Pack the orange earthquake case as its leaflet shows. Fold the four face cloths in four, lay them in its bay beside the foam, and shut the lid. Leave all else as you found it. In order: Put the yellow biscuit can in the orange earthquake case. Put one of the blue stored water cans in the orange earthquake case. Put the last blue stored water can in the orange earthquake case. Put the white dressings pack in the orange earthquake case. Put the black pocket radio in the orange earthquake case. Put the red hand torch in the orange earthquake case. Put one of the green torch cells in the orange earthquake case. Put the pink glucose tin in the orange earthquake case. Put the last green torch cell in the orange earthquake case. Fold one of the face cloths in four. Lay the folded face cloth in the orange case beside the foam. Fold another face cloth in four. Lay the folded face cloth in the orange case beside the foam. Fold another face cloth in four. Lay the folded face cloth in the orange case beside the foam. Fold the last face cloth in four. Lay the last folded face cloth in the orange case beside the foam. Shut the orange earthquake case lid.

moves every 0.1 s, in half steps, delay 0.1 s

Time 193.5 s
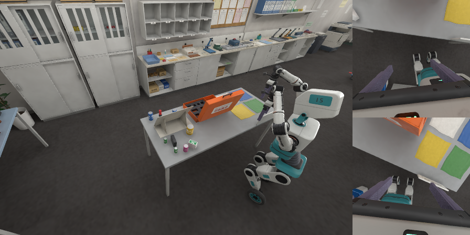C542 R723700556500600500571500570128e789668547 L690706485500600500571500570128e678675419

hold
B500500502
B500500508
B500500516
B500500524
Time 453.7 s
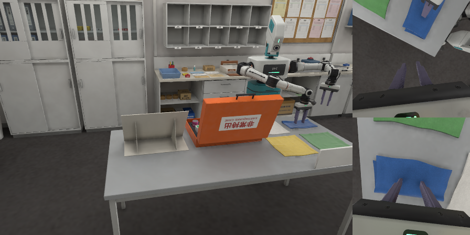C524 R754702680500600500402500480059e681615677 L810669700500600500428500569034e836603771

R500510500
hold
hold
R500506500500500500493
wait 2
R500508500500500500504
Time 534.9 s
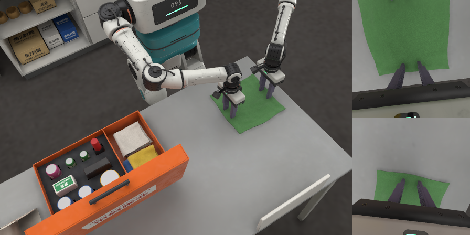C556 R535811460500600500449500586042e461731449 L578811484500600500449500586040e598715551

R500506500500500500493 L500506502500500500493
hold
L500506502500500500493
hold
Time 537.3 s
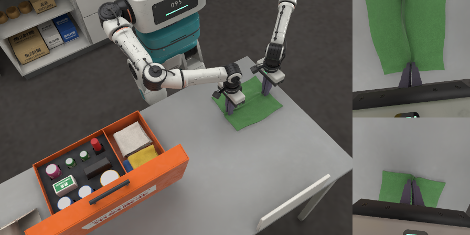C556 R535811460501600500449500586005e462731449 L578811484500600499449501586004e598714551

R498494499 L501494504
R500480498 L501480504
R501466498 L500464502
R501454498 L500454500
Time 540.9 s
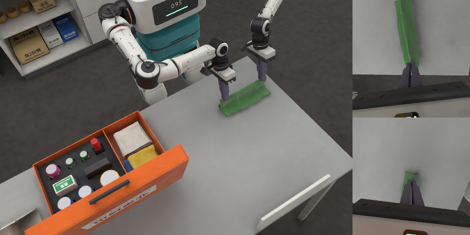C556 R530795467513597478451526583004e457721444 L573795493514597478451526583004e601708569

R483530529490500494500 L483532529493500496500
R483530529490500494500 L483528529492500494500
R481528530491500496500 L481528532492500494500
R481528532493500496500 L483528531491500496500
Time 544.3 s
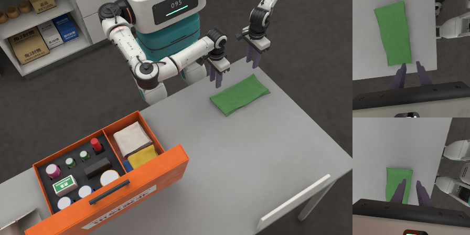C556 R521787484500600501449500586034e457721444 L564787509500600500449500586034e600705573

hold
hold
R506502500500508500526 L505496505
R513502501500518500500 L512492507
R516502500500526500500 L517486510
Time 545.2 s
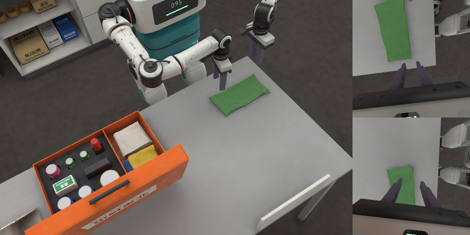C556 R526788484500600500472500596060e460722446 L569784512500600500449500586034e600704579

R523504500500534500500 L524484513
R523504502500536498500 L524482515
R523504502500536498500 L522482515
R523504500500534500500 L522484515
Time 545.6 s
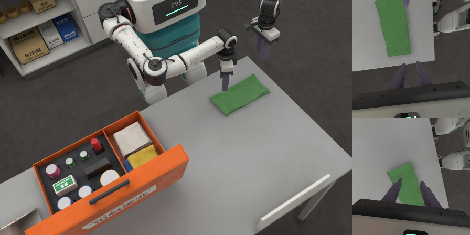C556 R531789484500600500498500600060e464723449 L574780515500600500449500586034e599705585

R523504500500534500500 L524484513
R523506500500534500500 L524482515
R523506500500534500500 L522482515
R523508500500534498500 L522482515
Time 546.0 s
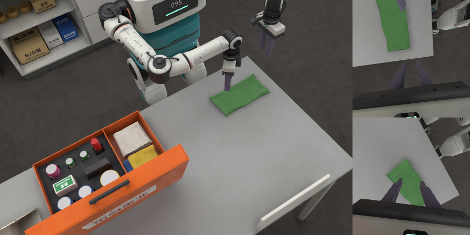C556 R536790484500600500525500597060e468724452 L579776518500600500449500586034e598705591

R523508502500534498500 L522484513
R523510502500534500500 L522484513
R523510502500534500500 L522482515
R523510500498534500500 L522482515
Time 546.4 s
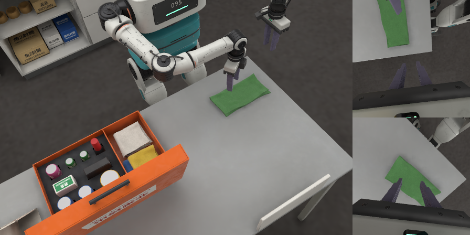C556 R541792485500600500549500587060e471725455 L584772521500600500449500586034e597706595

R523508500498534499500 L522484515
R525508500500534498500 L524482513
R523508500500534500500 L524482513
R521508503500532500500 L520484514
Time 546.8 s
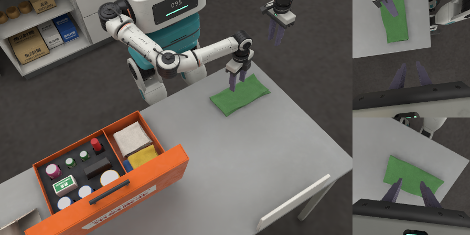C556 R546794485500600500570500571060e475726459 L589768524500600500449500586034e596707599

R519508503500528498500 L517486512
R515506502500522498500 L515490509
R510504500500516500500 L512492507
R506502499500508500500
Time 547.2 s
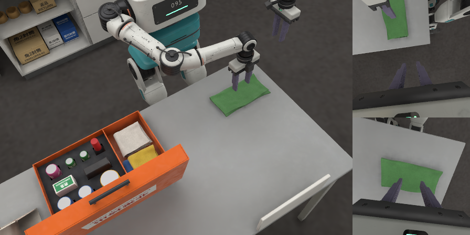C556 R550795485500600500584500554060e478726463 L593765527500600500449500586034e595707601

hold
hold
R500502500500500500500e500508502
R500512500e500518502 L500510500e500508500
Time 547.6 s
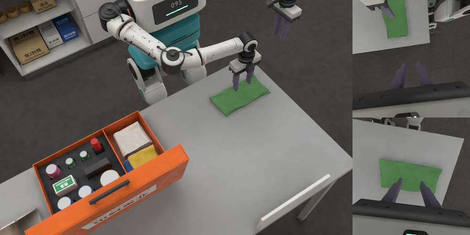C556 R551796485500600500586500551060e479726464 L593764527500600500449500586034e595707602

R500526500e500530500 L500526500e500524500
R500540500e500540500 L500540500e500540500
R500544500e500544500 L500546500e500544500
R500540500e500540500 L500542500e500540500
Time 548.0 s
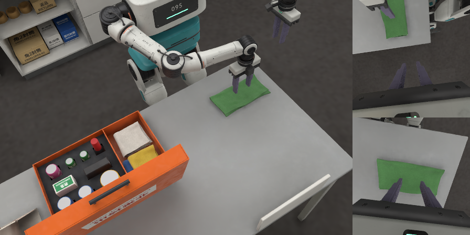C556 R551801485500600500586500551060e479733464 L593770527500600500449500586034e595712602

R500528500e500532500 L500528500e500532500
R500512500e502512500 L500512500
Re500504500
hold
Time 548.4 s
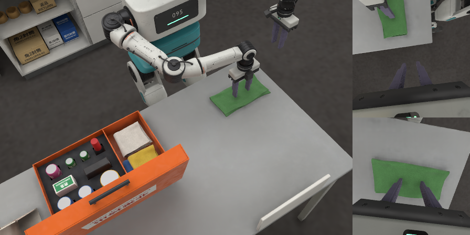C556 R551808485500600500586500551060e479739464 L593776527500600500449500586034e595719602

hold
R502504500
R502510500
R502518500
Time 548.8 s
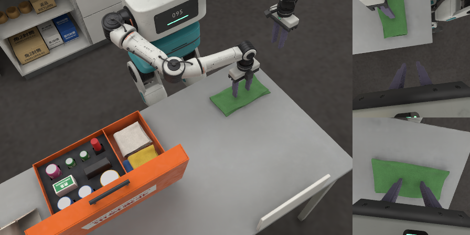C556 R551808485500600500586500551060e479739464 L593776527500600500449500586034e595719602

R500520500
R500516500
hold
R500508500
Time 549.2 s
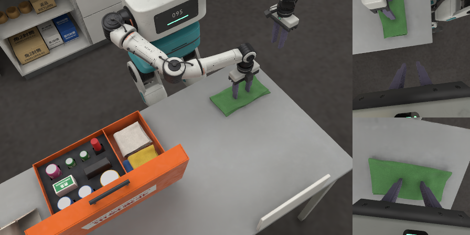C556 R551811485500600500586500551060e479741465 L593776527500600500449500586034e595719602

hold
hold
R500506500500500500493
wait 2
R500508500500500500504
R498508500500500500504
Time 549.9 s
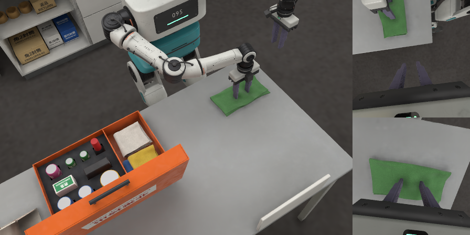C556 R551811485500600500586500551053e479741465 L593776527500600500449500586034e595719602

R498506500500502500504
hold
hold
R500508500502500501504
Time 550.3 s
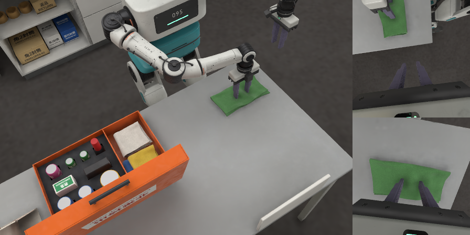C556 R551811485500600499586500551048e479741465 L593776527500600500449500586034e595719602

R500508500502500501504
R500506500500500500504
R498506500500500500504
R498508499500500500504
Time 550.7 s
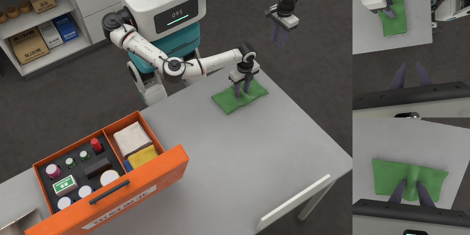C556 R551811485500600500586500551036e479741465 L593776527500600500449500586034e595719602

R498508499500500500504
R500506498500500500504
R500508500500500500504
R500508500500500500504
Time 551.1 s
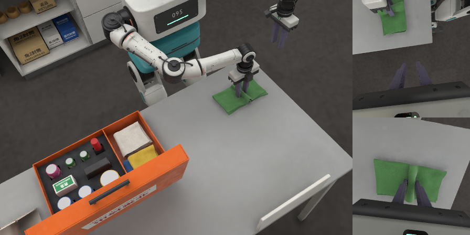C556 R551811485501600500586500551025e478741464 L593776527500600500449500586034e595719602

R500506500500500502504
R500506500500500502504
R498508500500500500504
R498508499500500500504
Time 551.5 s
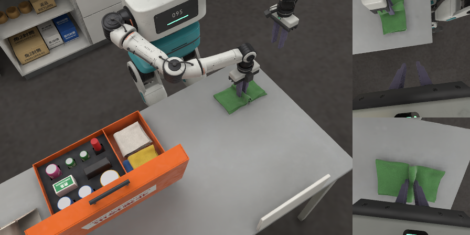C556 R551811485500600500586500551017e479741465 L593776527500600500449500586034e595719602

R498506499500500500504
R500506498500502500504
R500508498500502502504
R498508500500500502500
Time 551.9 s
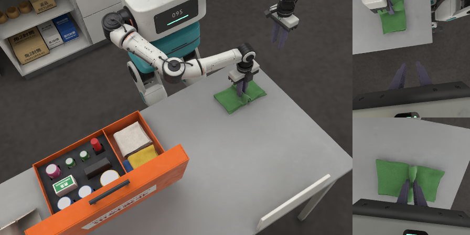C556 R551811485501600500586500551014e478741464 L593776527500600500449500586034e595719602

hold
hold
R498488499
R500468498
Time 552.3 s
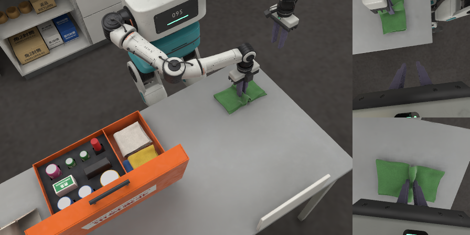C556 R551810485500600500586500551014e479741465 L593776527500600500449500586034e595719602

R500446498500500500504
R498430500
R499424502
R497424503
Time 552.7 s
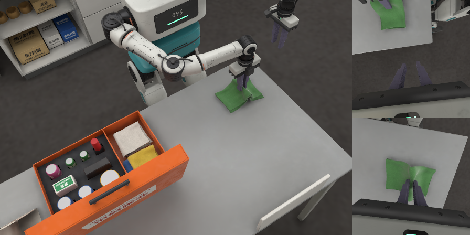C556 R551798485501600500586500551013e479736463 L593776527500600500449500586034e595719602

R495424505
R491426504e500450494
R482436500e492448485
R472448495e484452479
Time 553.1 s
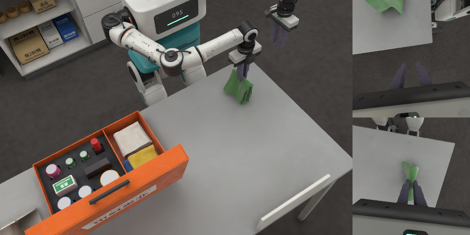C556 R549782486501600499586500551013e479726462 L593776527500600500449500586034e595719602

R455468484e464464462
R438490474e448484449
R431498470
R429498470
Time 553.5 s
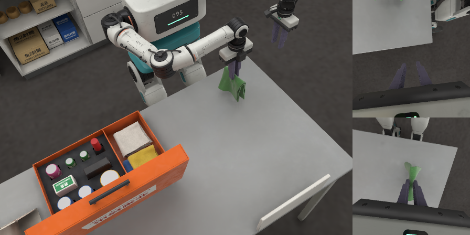C556 R538776482501600500586499551013e471719453 L593776527500600500449500586034e595719602

R429498470
R430498468
R430498468
R431500470
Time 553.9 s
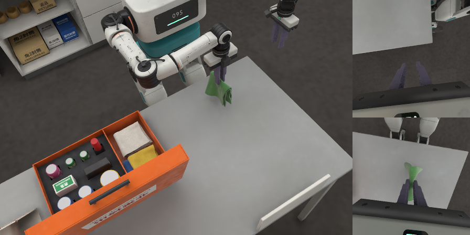C556 R523775475501600500586499551013e457719443 L593776527500600500449500586034e595719602

R431500470
R429498470
R429496470
R431498470
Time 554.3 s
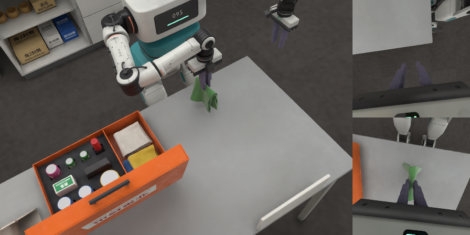C556 R507775469501600500586499551013e442720437 L593776527500600500449500586034e595719602

R431500470
R431502470
R431504470502500500500
R433506469503500497500
